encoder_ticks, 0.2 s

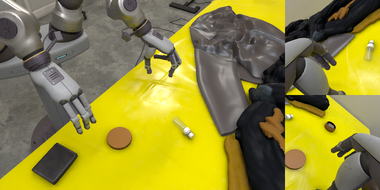R joints -27 42 94 -55 24 49, 621 0 189, 0 0 -100, 95 32 0, 106, tips 16 -12 136, 28 115 137, 5 116 138, -18 116 134. L joints 2 27 120 -99 41 130, 568 330 143, 10 -5 -99, -65 -75 -3, 60, tips 17 -13 137, 26 -89 138, 6 -89 138, -11 -31 89. Camera 1065 -52 684, -58 36 -73, 52 85 0
1743,2528,3113,1418,2326,2609,106,16,-12,136,28,115,137,5,116,138,-18,116,134,2070,2354,3416,920,2509,3528,60,17,-13,137,26,-89,138,6,-89,138,-11,-31,89

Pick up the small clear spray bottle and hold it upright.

1743,2528,3112,1420,2326,2608,106,16,-12,136,28,115,137,5,116,138,-18,116,134,2045,2427,3337,973,2570,3591,40,18,-30,135,25,-80,137,5,-80,136,-11,-30,85
